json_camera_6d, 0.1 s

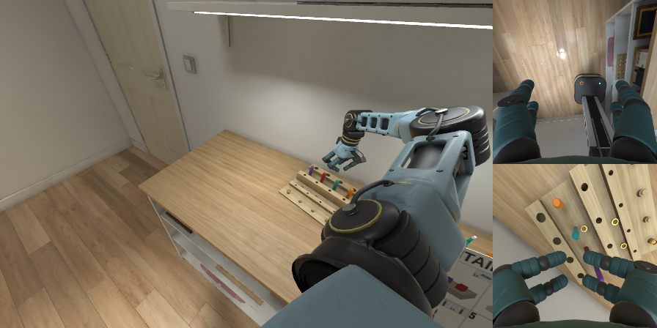R 369 21 768, 0 75 66, -98 15 -17, 19, tips 19 -17 109, 19 17 109, -19 17 109, -19 -17 109. L -477 166 253, 0 75 66, 70 -47 54, 112, tips 19 66 131, 19 -66 131, -19 -66 131, -19 66 131. Base. Head -46 41. Camera 633, 0 -75 -66
{"right": {"position": [0.369, 0.021, 0.768], "rotation": [0.221, 0.644, -0.732, -0.975, 0.146, -0.166], "gripper": 0.019, "thumb": [0.019, -0.017, 0.109], "index": [0.019, 0.017, 0.109], "middle": [-0.019, 0.017, 0.109], "ring": [-0.019, -0.017, 0.109]}, "left": {"position": [-0.477, 0.166, 0.253], "rotation": [-0.717, -0.461, 0.524, 0.698, -0.473, 0.538], "gripper": 0.112, "thumb": [0.019, 0.066, 0.131], "index": [0.019, -0.066, 0.131], "middle": [-0.019, -0.066, 0.131], "ring": [-0.019, 0.066, 0.131]}, "base": [0.000, 0.000, 0.000], "head": [-0.799, 0.721]}

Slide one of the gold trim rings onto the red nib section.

{"right": {"position": [0.380, 0.036, 0.787], "rotation": [-0.169, 0.650, -0.741, -0.986, -0.112, 0.126], "gripper": 0.019, "thumb": [0.019, -0.018, 0.109], "index": [0.019, 0.018, 0.109], "middle": [-0.019, 0.017, 0.109], "ring": [-0.019, -0.018, 0.109]}, "left": {"position": [-0.477, 0.166, 0.253], "rotation": [-0.717, -0.460, 0.525, 0.697, -0.473, 0.538], "gripper": 0.112, "thumb": [0.019, 0.066, 0.131], "index": [0.019, -0.066, 0.131], "middle": [-0.019, -0.066, 0.131], "ring": [-0.019, 0.066, 0.131]}, "base": [0.000, 0.000, 0.000], "head": [-0.797, 0.721]}
